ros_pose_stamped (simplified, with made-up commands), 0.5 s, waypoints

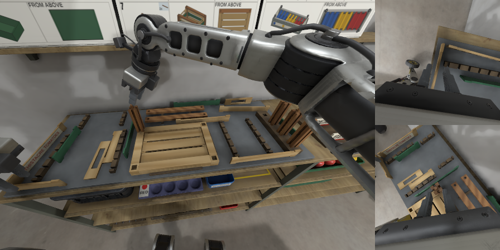R 467 208 197, 9 48 -87, 98 -18 0, 26. L 221 487 75, -4 19 -98, 98 19 0, 29. Base. Camera 121 7 426, 71 6 -70, 8 -100 0
right_pose: {position: {x: 0.4669, y: 0.2085, z: 0.1967}, orientation: {x: -0.744, y: -0.618, z: -0.196, w: 0.162}}
right_gripper: {position: 0.0259}
left_pose: {position: {x: 0.2207, y: 0.4866, z: 0.0753}, orientation: {x: -0.633, y: -0.768, z: -0.062, w: 0.074}}
left_gripper: {position: 0.0292}
base: {forward: 0.0000, left: 0.0000, turn_left: 0.000}

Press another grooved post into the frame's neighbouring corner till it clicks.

right_pose: {position: {x: 0.4762, y: 0.0470, z: 0.2044}, orientation: {x: -0.757, y: -0.627, z: -0.139, w: 0.115}}
left_pose: {position: {x: 0.2208, y: 0.4864, z: 0.0753}, orientation: {x: -0.633, y: -0.768, z: -0.062, w: 0.074}}
